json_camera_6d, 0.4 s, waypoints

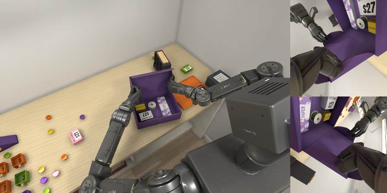R 149 -82 927, -22 -67 71, -97 19 -13, 0, tips 14 37 102, 18 45 105, 4 46 103, -10 47 101, -23 48 91. L -64 -31 893, -29 -65 70, -96 24 -17, 0, tips 14 -33 102, 17 -42 104, 7 -43 103, -10 -44 100, -22 -43 92. Base. Camera 865, -2 -62 -79
{"right": {"position": [0.149, -0.082, 0.927], "rotation": [0.046, 0.717, 0.696, -0.974, 0.187, -0.128], "gripper": 0.000, "thumb": [0.014, 0.037, 0.102], "index": [0.018, 0.045, 0.105], "middle": [0.004, 0.046, 0.103], "ring": [-0.010, 0.047, 0.101], "little": [-0.023, 0.048, 0.091]}, "left": {"position": [-0.064, -0.031, 0.893], "rotation": [0.050, 0.718, 0.694, -0.956, 0.236, -0.175], "gripper": 0.000, "thumb": [0.014, -0.033, 0.102], "index": [0.017, -0.042, 0.104], "middle": [0.007, -0.043, 0.103], "ring": [-0.010, -0.044, 0.100], "little": [-0.022, -0.043, 0.092]}, "base": [0.000, 0.000, 0.000]}

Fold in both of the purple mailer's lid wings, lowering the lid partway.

{"right": {"position": [0.149, -0.065, 0.923], "rotation": [0.026, 0.692, 0.721, -0.995, 0.087, -0.048], "gripper": 0.000, "thumb": [0.017, 0.066, 0.083], "index": [0.016, 0.019, 0.088], "middle": [0.004, 0.040, 0.099], "ring": [-0.010, 0.044, 0.100], "little": [-0.022, 0.046, 0.091]}, "left": {"position": [-0.059, -0.016, 0.890], "rotation": [0.057, 0.683, 0.728, -0.900, 0.350, -0.258], "gripper": 0.000, "thumb": [0.019, -0.066, 0.081], "index": [0.015, -0.019, 0.089], "middle": [0.004, -0.034, 0.098], "ring": [-0.010, -0.042, 0.099], "little": [-0.022, -0.041, 0.091]}, "base": [0.000, 0.000, 0.000]}
